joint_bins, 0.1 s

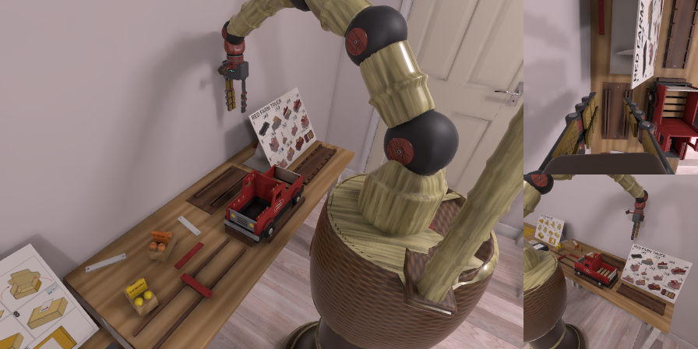R joints 38 44 15 60 0 61 62, 622 -470 307, -1 0 -100, -98 18 1, 44. Torso joints 423. Base. Camera 178 557 799, 25 -76 -60, -95 -32 1

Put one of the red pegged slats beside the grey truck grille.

128 130 127 126 129 129 131 85 128 128 128 128
